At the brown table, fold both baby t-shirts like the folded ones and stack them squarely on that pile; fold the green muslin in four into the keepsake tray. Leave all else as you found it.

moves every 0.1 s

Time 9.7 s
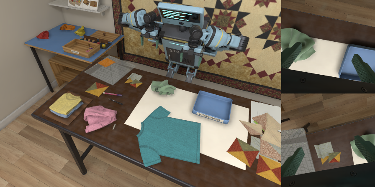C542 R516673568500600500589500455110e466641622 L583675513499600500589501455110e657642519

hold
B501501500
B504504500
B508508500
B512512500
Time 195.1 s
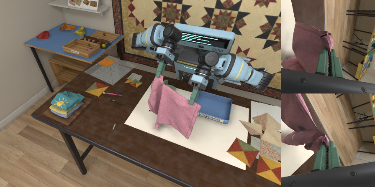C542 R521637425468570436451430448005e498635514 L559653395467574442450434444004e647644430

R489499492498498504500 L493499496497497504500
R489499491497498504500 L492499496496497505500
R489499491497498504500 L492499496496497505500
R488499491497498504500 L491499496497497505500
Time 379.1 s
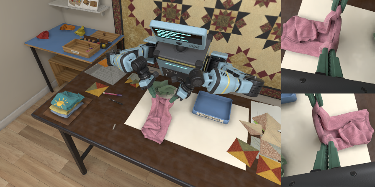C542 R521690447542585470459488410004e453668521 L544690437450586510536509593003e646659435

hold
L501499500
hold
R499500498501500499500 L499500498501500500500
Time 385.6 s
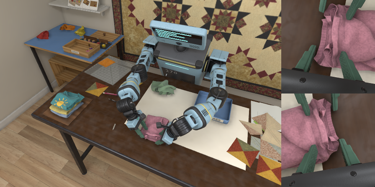C542 R506722405546586479462498408049e498678491 L526723395456586525539494592052e606679435

hold
hold
hold
L500503500
L500505500
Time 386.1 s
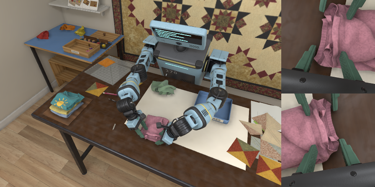C542 R506722405546586479462498408049e497678491 L526723395456586525539494592052e606679435

Re503499499
Re506499498 L500504500500500499503
Re506499498 L500504500500500499503
Re506498498
Re506498498
Re506498498
Re506498498
Re506498498
Re506498498
Re506498498
Re506498498
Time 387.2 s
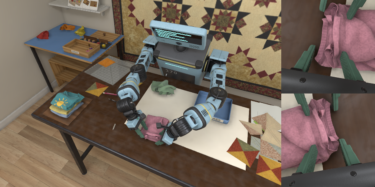C542 R506722405546586479462498408049e497678491 L527723395456586525539493592055e606680435

R500500499500500500495e505499499 L499504500499500500493
R500500500e498501500 L500504500
R500501501500500500492e487503503 L500504501499500500487
R499501501e485503503 L500504501
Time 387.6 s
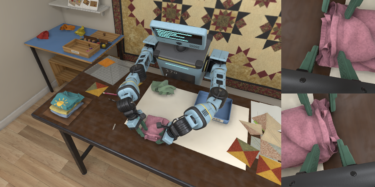C542 R506722405546586479462498408039e495679492 L527723395456586525539494592043e607679435

R500501501500500500495 L500504501500501500494
L500504501
R500500500500500500494 L500505500499500500493
R500501501 L501504501
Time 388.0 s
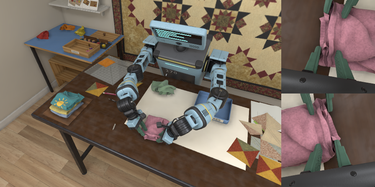C542 R506722405546586479462498408028e491679493 L527723396455586525540494592030e608680434

R500501501500500500495 L501505501499500499494
L500505501
R501500500500500500495 L501505501500500500494
R501501501 L501505501500500500500
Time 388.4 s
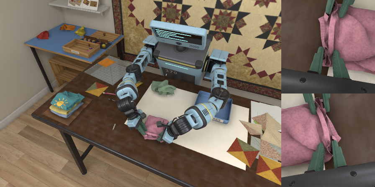C542 R506722406546586479462498408018e489680494 L527723397455586525540494592019e609680434

R500501501500500500495 L501505501499500499493
R499501501 L501505501499500499500
R501501501500500500494 L501505501500500500493
R501501502500500500494 L501506502500500500494
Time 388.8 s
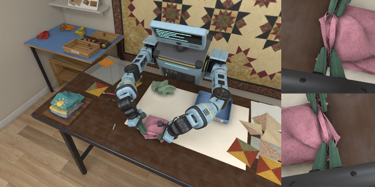C542 R507722407546586479461498408005e486680495 L527723397455586525540494592008e610680433

R501501502 L501506503
hold
hold
R500500500
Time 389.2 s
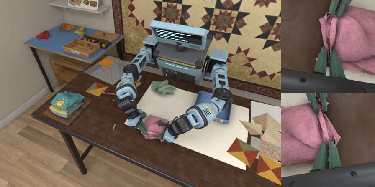C542 R507722407546586479461498408005e484681496 L528723398455586524539495592008e612680433

hold
hold
R499500499500501500509
R499499498500502500521
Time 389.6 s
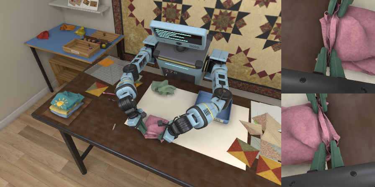C542 R507722407546586478461498408019e484681496 L528723398455586524539495592008e612680433

R498499497
R498499497500500500508
R499500497
R499501497
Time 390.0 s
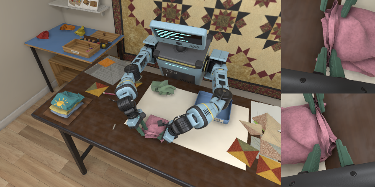C542 R506722406546586478460498408034e486680495 L528723398455586524539495592008e612680433

R499503498
R500505499
R500507499
R500508499
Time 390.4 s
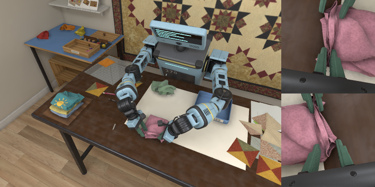C542 R506723406546586478460498408034e488681494 L528723398455586524539495592008e612680433

hold
hold
hold
R499505499500500501496
hold
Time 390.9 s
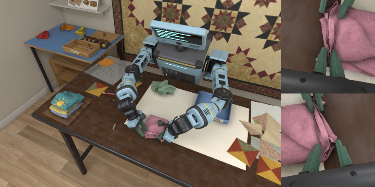C542 R506724406546586478460498408030e488681494 L528723398455586524539495592008e612680433

R500505500
hold
hold
R500505499500500500496
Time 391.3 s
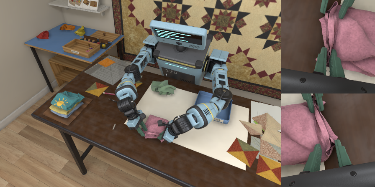C542 R506724406546586478460498408026e487681495 L528723398455586524539495592008e612680433

hold
R499505499500500501500
hold
R500505499500500501496
